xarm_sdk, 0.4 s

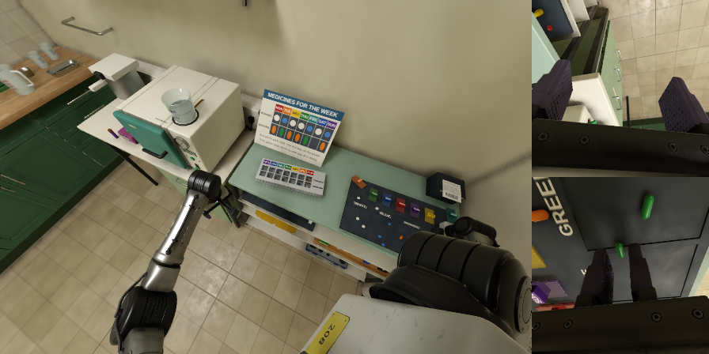R -158 -668 926, 0 0 -100, -43 90 0, 20. L 512 -76 1077, 0 0 -100, 0 100 0, 94. Base. Camera 209 -45 1714, 37 -34 -87, -67 -74 0
right.set_servo_cartesian([-158.0, -668.3, 926.2, -179.9, 0.0, -154.5])
right.set_gripper_position(180)
left.set_servo_cartesian([512.2, -75.8, 1076.8, -180.0, 0.0, -180.0])
left.set_gripper_position(850)
base.move(0.0, 0.0, 0.0)

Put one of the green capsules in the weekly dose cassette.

right.set_servo_cartesian([-157.5, -667.9, 918.8, -179.9, -0.1, -153.8])
left.set_servo_cartesian([512.1, -75.8, 1076.6, -180.0, 0.0, -180.0])
